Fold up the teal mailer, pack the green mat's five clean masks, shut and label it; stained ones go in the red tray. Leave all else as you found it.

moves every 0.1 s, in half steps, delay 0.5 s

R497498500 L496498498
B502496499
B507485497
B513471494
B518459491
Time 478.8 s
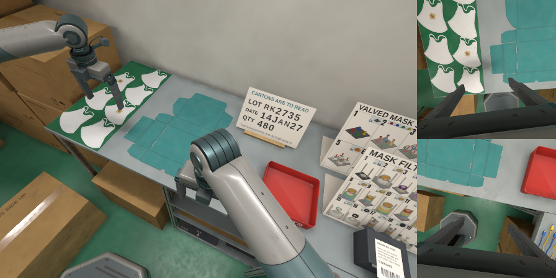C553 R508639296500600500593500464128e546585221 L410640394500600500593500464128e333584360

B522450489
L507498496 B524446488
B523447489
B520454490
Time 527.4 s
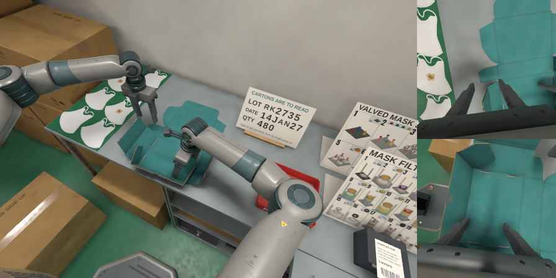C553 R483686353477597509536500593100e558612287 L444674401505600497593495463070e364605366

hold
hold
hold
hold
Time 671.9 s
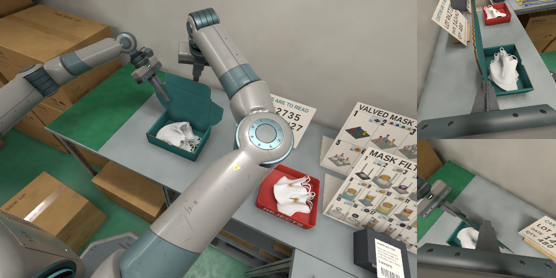C553 R496620410492591541600507503000e531576304 L468653417554581476459500409003e357620396

R479562450469476510500
R490570469475476508500
R496570483484476506500
R503564495494478499500
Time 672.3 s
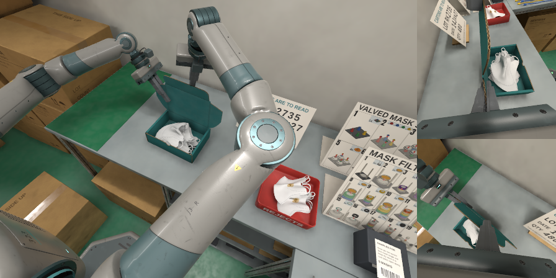C553 R493620402487595530599511508000e531575304 L468653416554581476457502410003e358620396

R507558502505478496500
R510552510512478490500
R513554515515476490500
R514554523515476487500e507528499
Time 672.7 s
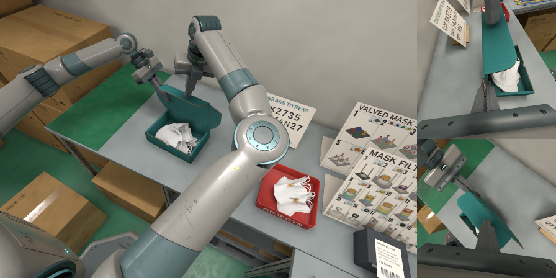C553 R489628395479597514597518518000e530579306 L468653416554580476457502410003e358621396

R514550523512478490500e503522503
R502516506508478494500
R493488485499478498500
R487462475491478502500
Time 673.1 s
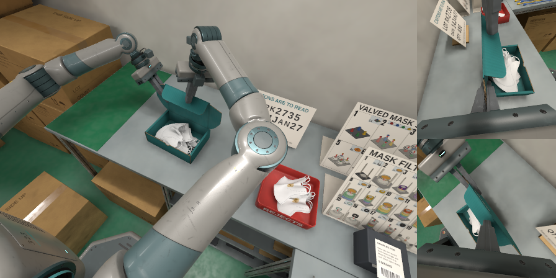C553 R490635396480597516594514532000e532585306 L468653416554580476457502410003e358621396

R487448475485476504500
R489434483490476503500
R498430488496476501500 L496512495501502502520
R532442489503470497500
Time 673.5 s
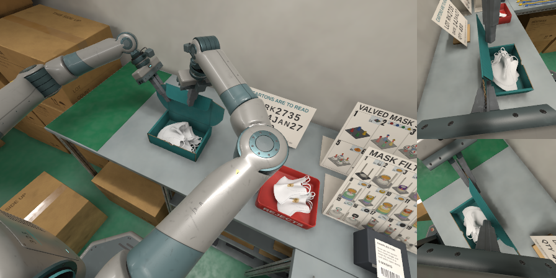C553 R491639397482597519590509544000e533586306 L469653417554581476459500409003e358620396

R569460487507462496512e510488487 L496510498500502503500
R600474482510456497500 L481490505506500513500
R616482480512452495522 L462480513512500527500
R621492480512452495500 L447474521517500536500
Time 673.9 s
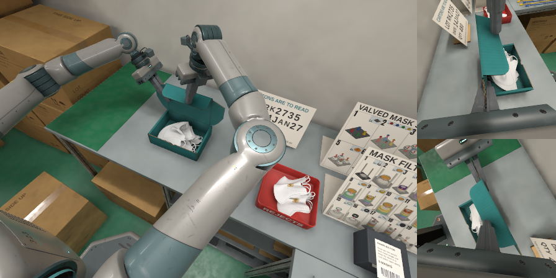C553 R490632395478597511584513553000e531584307 L468653417554580476459500409003e358620396

R620504481511452494514 L438470525519500542500
R615520485511452494500 L433470529520500543500
R603542487511454494515e515528490 L435470528519500542500
R570576494509466495500e516542497 L450476521514500530500
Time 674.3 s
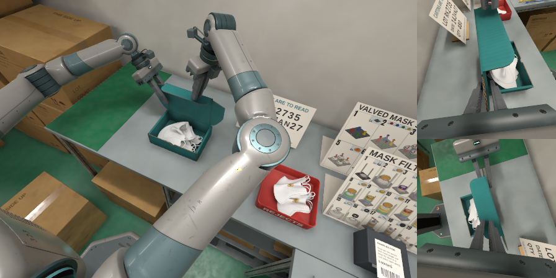C553 R502625393477597510570509571025e533581304 L466655418549584478459500409023e358619396

R528602500e516558497
R497612505503490497500e511562501
R482604507
R484570506
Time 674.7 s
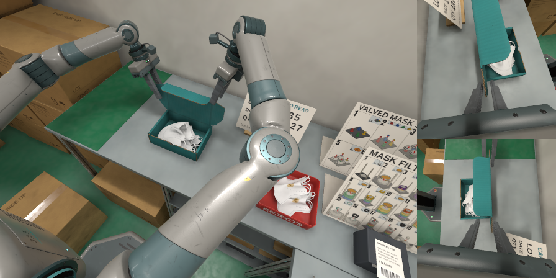C553 R520628391477597510549503587054e536584302 L456650422530595487459500409023e361608397

R488536502
R494512499
R497502497500500500460 L500498497500500500478
R499500498500500500460 L499498498
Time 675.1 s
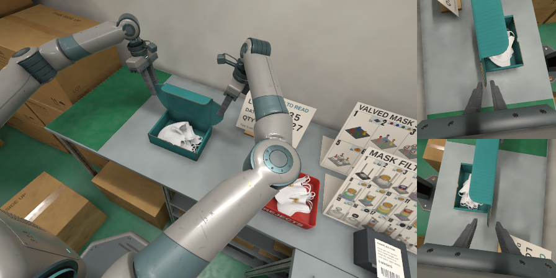C553 R524642391478597510541500591054e539591300 L453649423523597490459500409023e362605397

R499498498500500500460
R499498498500500500486 L499498498
hold
hold
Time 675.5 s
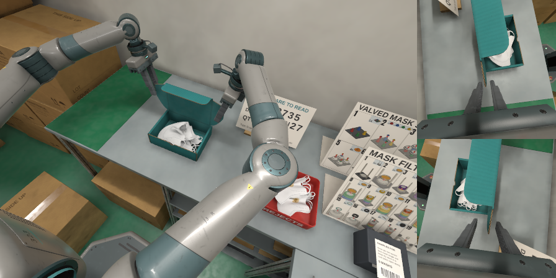C553 R522649392478597510541500591042e540595300 L453649423522597490459500409023e362605397

hold
hold
hold
hold
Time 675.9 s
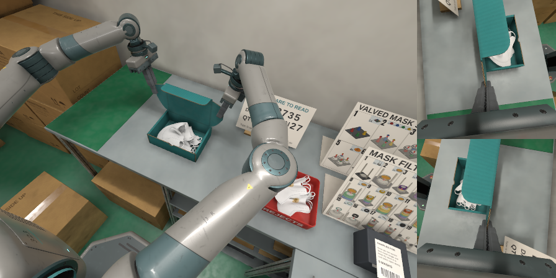C553 R522649392478597510541500591002e539595301 L453649423522597490459500409002e362605397

hold
R497498497
R496498498
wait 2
R494498492500516500500 L497498490500484500500
R491498489500532500500 L493498482500468500500
R490498485500546500500 L492498475500456500500e473498502
R487498485500550500500e520496471 L491498471500452500500e476498499
R487498485500552500500 L496498470500450500500
R486496486500552500500 L496498470500448500500
R484498487500552500500 L499500470500448500500
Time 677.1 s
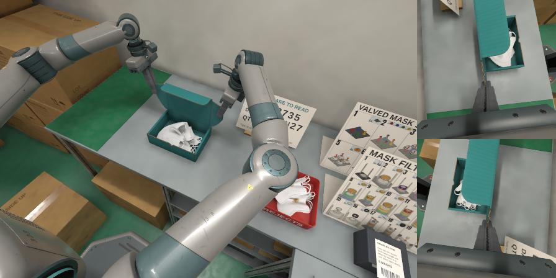C553 R522649392478597510544500590002e540595300 L453649423523597491462500407002e362605397

R481498487500552500500 L500498469498448501500
R483498488500552500500 L503498469498448501500
R481498490500552500500 L504498471498448501500
R480498491500552500500 L507498471500448500500
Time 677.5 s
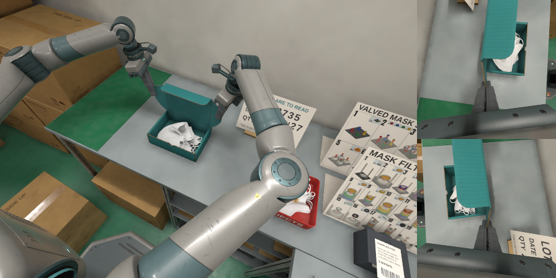C553 R521649389482597517569500573002e544594294 L452648419525597498490500400002e356605397

R481498493500552500500 L507498471500448500500
R481498493500552500500e495486504 L510498471500448500500e521490501
R479498494500552500500e494484505 L513498471498448501500
R481498495500552500500 L514498473498448501500
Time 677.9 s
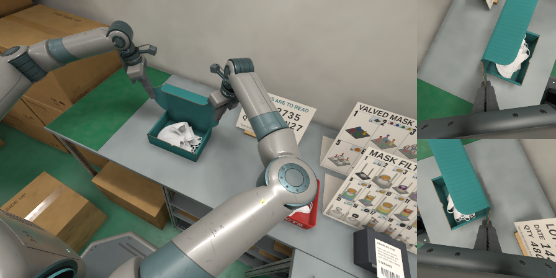C553 R519649388488597521586500551002e546593291 L452648415524597505519500402002e354605397

R479498497500552500500 L514498473498448501500
R480498498500550500500 L516498476500448500500
R479498499500552500500 L518498478500450500500
R480498501500552500500 L521498478500450500500
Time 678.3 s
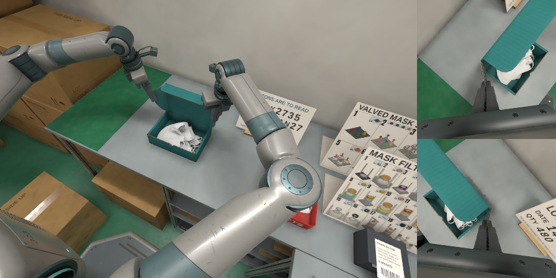C553 R516649387494597524597500525002e547591290 L453648411522597511546500411002e356603397

R478498502500552500500 L520498481500450500500
R480498504500552500500e476484530 L522498479500448500500
R480498504500550500500 L522498482500448500500
R481498505500552500500 L524498482500448500500
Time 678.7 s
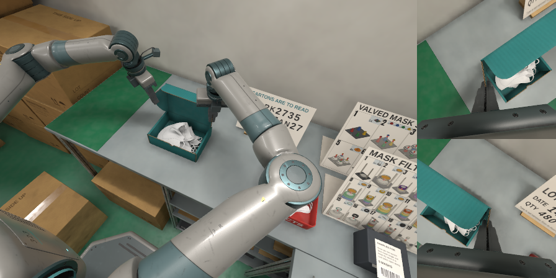C553 R514649386500597524600500500002e546590291 L455649408518597516566500425002e359602397

R484498506503552497500 L524500482502452499500
R485504497514544491500 L514508476512466493500e525498495
R484512487527530485500 L503516469525482487500
R484520477536518481500 L492524462537496482500
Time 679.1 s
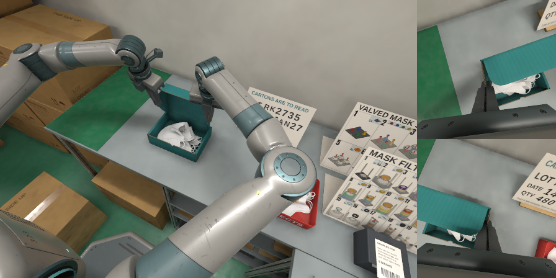C553 R511649387506597523596500473002e544588293 L458649405513597521584500447002e366601396

R484524472539512478500 L490530459542502481500
R484526472541510477500 L488534461544504481500
R485528473542510478500e516524482 L491536464546504480500
R487530475543510477500e511532491 L490538466546504480500
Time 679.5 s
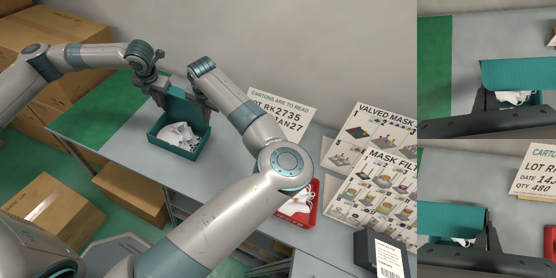C553 R508649386513595528588502453005e543586294 L461649403510595529596499471002e372600395

R486532477542510478500e509540498 L492540468544504481500
R488532479542510478500 L491542471543504480500
R489532483545510479500 L493544472546504480500
R491534486543510480500 L494546474544502481500e528560493
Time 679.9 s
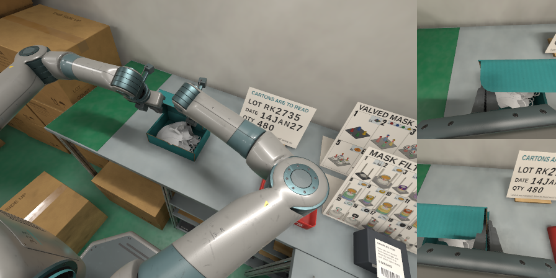C553 R506652382521586547588505452005e547588288 L459653399518586548596497471002e369603396

R493534488543508483500 L496546477543502483500e534556490
R494524492532508489500 L499534480531502487500
L499522483
hold
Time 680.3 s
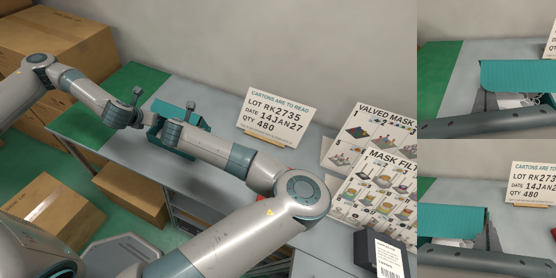C553 R504658377531566568588506454005e551597284 L458660395528566570595493469002e369611396

hold
L500506490500504503500
hold
hold
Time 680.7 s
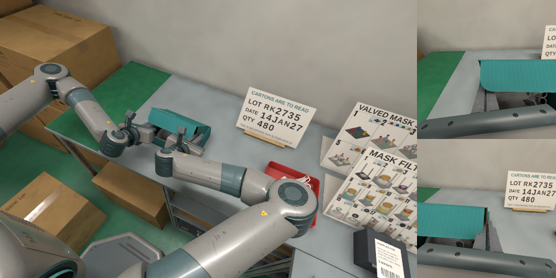C553 R503662375536549579589508455005e551607284 L457665394532549581594490468002e373618394

R499498506500508503510
R499498506500508503509
hold
hold
R498500501494508499500
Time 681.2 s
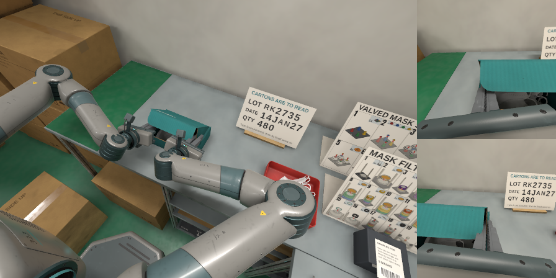C553 R503663375536548580589508455005e551608284 L457666393533548582594490468002e373619394

R494504492483508504500
R489508481466508510500e488460520
R483508470453506515500e490444516
R481506461448506519500e489436515
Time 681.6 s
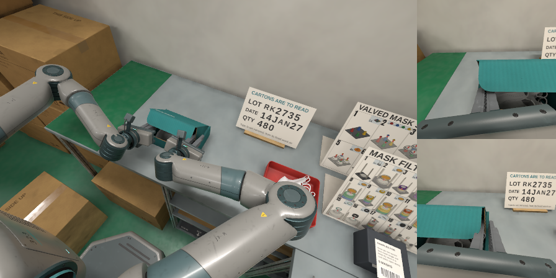C553 R503662375535548580589510455012e552608283 L457665394532548582594490468002e373619394

R477506457445506522500
R485502453447506521500
R520484452456504516500 L501510494504502505500
R562466456465502511496 L499514496507502505500
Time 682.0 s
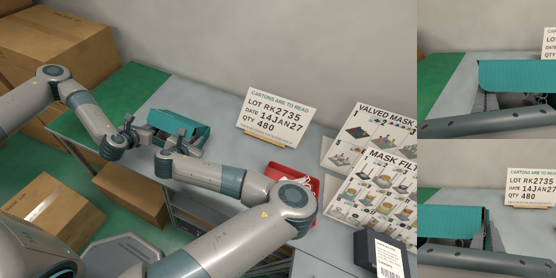C553 R502663373534558575588509453013e552605283 L457665393533548581594490468003e373619394

R584458482468500511500
R583460512462498513500
R564466543456494519500
R550470560453492518500e468462552
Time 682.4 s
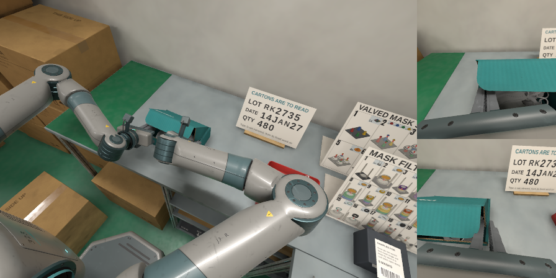C553 R500664366527577557587506451014e552597282 L457665392535547581593489466003e373618394

R539470566453490521500e458470574
R535470567453490521492e448478590 L494506502
R532472570455490521500
R525474570457490520500
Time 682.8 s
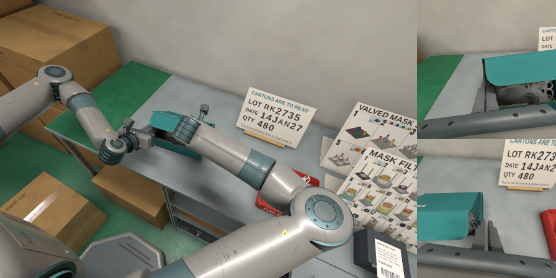C553 R512659365522587544587503451008e555592274 L458666392535545583593492465002e374619394

R490484579464492517500
R451494588473494512500
R412506591e393512622
R389518589e395514608
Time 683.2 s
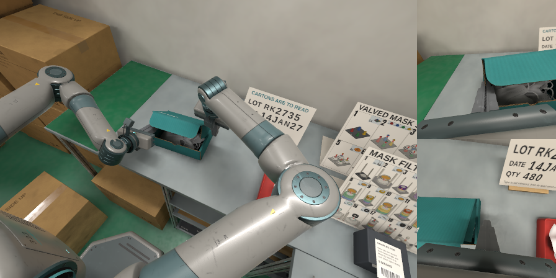C553 R519655375510597520589500455000e550587283 L457666392535544583593492465002e375620394

R377532574e406520591 L496504501497500503500
R376546554e422528572
R404548528e450528546
R439540504e480522519
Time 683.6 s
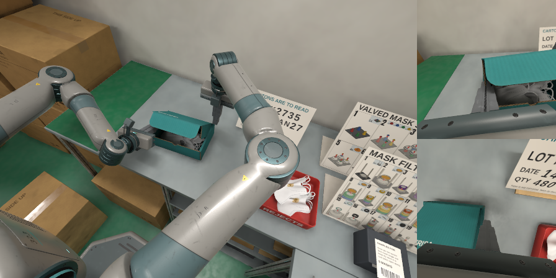C553 R515653390500600500591500459000e533587306 L458666392535544583593492465002e375620394

R471526493
R485516489
R494508492 L497504500
hold
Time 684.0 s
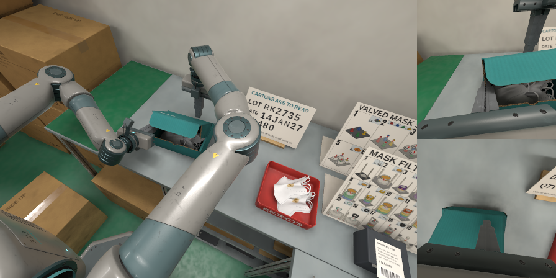C553 R497659399500600499591499459000e520590318 L457666392535544583593492464002e374620394

hold
hold
L497504500497496500500
L497504497494496499512
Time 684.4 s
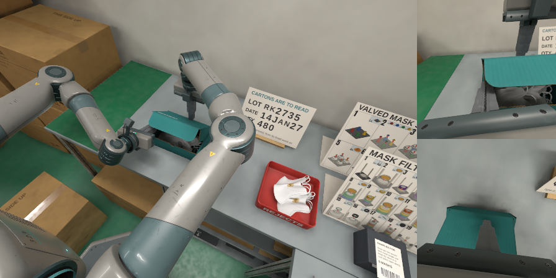C553 R493662399501600500591499459000e520591318 L457667392535544582593492464002e374620394

L491506486481496505500
L485506473467498514500
L481504461458498519500e484484506
L478504451453500521500e487462506
R499502496 L477504447451500522500e488442507
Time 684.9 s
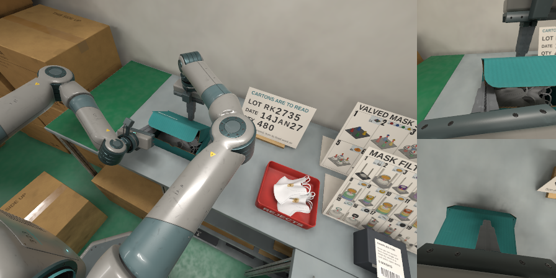C553 R493663399500600500591500459000e521592318 L457667392535545582593492465013e375620394

R498504494 L474500441454500523500e491442508
R496506493e498504501 L465492417464500517500e513424500
R496510493e500514500 L463480393476502512495e539400491
R497512490e500514500 L491460383480508514500e564368480
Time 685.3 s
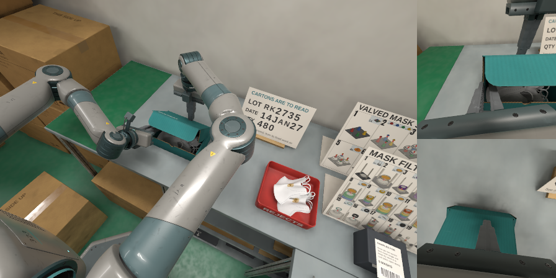C553 R493663399500600500591500459000e521591318 L455668387530562573594493468014e373618395

R497512490 L530446395476514518497e571374470
L571440438473518520500e557402471
R499510496 L592444486473516520495
R499510496 L578472516480512514500
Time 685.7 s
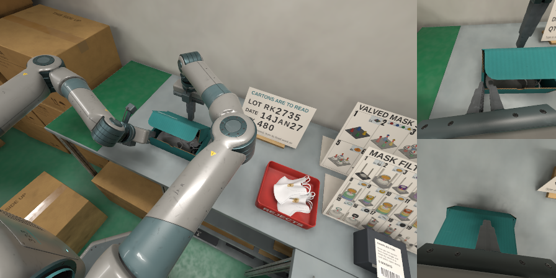C553 R493663398500600500591500459000e521591318 L451668378524578558595495469014e372610395

R499512496 L553502526
L530524530
R499512496 L521532532
L518530534
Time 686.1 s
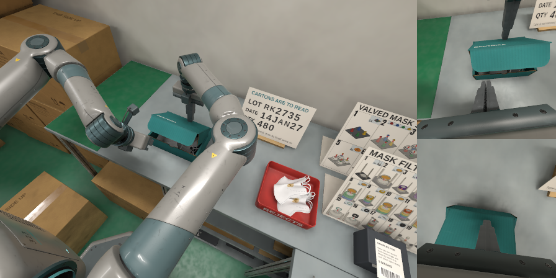C553 R492663397500600500591500459000e522592317 L458659364519587545592500462000e384589391

R498514494 L516526531
R496518493 L509520521
R496522493 L504516507
R495526491 L499512496
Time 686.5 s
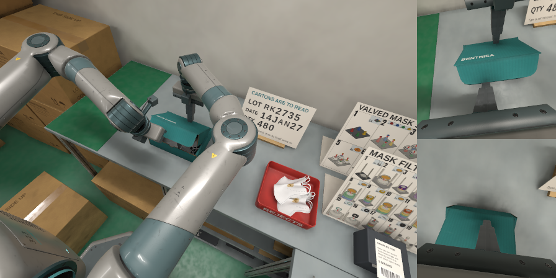C553 R492664397500600500591500459000e522592317 L465661369517590540591501459000e385591391

R497528490 L497508490
R497530490 L497504490
R498530491 L496502493
R496530493
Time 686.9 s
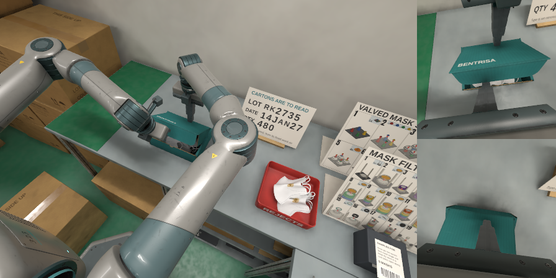C553 R492664397500600500591500459000e522592317 L467665372517590540591500459000e385593391

L499498498
hold
hold
hold
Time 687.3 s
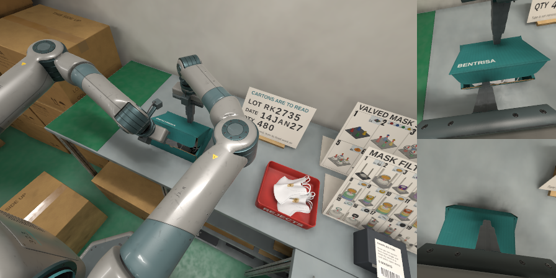C553 R492664397500600501591500459000e522592317 L466667371517590540591500459000e385595391

hold
hold
hold
R504508489500504500500 L470484483
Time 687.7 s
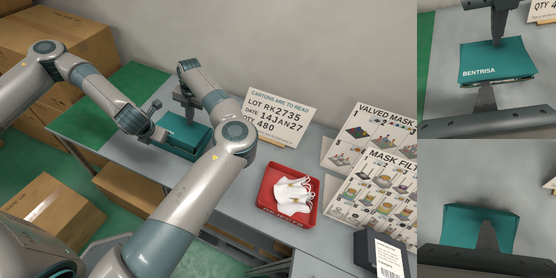C553 R492668396500600500591500459000e522594317 L466667371518590540591500459000e385595391

R506514482500506500500 L440468472
R506518482500506500500 L407454481e432466515
R500516482 L389450501e399464522
R486494465 L377452521e377466521
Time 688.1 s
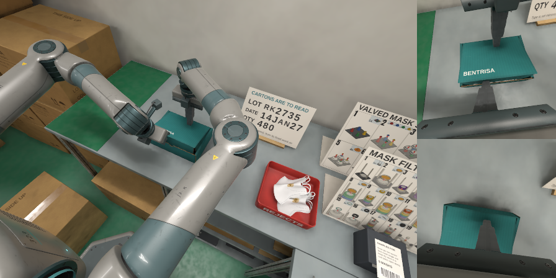C553 R492668396500600500591500459000e522594317 L466667371518590540591500459000e385595391

R469470440500502503500 L373454532e362472518
R451460413501502504500 L372454533e352476513
R440464396504500507500 L378454531e355480506
R442490395504500507500 L411466522e390486503
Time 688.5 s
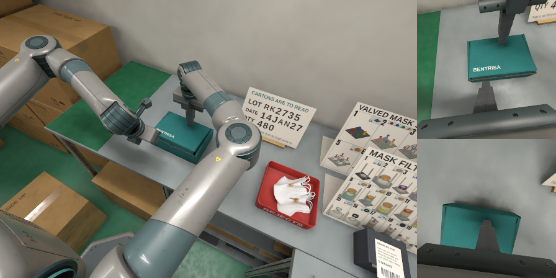C553 R492669395500600500590500457000e524594316 L457662368518590540591500459000e381592392

R449516407 L448480512
R466536437501500504500
R481544464e511524494 L496498501
R492542484e506522498
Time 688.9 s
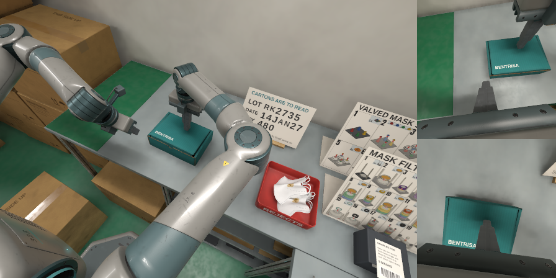C553 R488666386499600501590501456000e528592312 L438655373519590540591500459000e361587395

R495538491e501518502 L500498497500500500500
R498528494
R499522496498500501500 L500498497
hold
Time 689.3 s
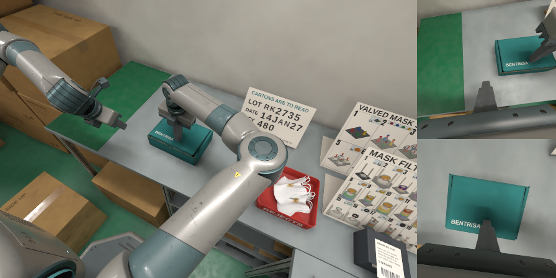C553 R480668373496600503590504456000e535592305 L429652375518590540591500459000e347585395

hold
hold
hold
L500500503
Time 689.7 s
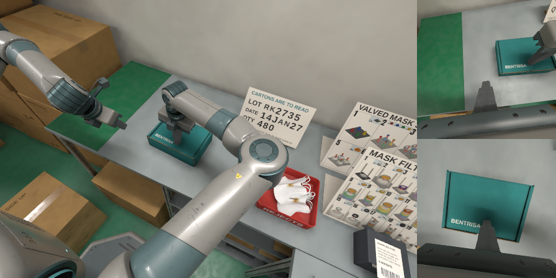C553 R480671372496600504590505456000e536593304 L429651375518590540591500459000e347585395

hold
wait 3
R499484496
R504450492497498500500
R536438468500490497500
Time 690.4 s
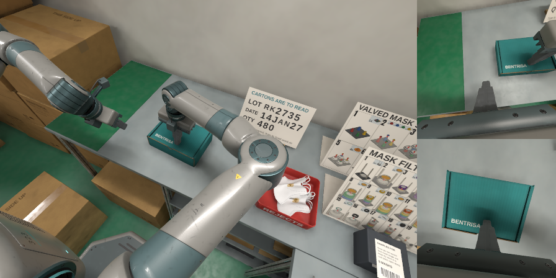C553 R480671372496600504590505456000e536593304 L429652375518590540591500459000e347585395

R574440442502480493510
R604460416504472489507e567476405
R618474407504468486500e571484392 L506498498499500498500
R624480405504466486505e569486383 L535504510487504497500
R622482406504466486509 L566510523473506496500
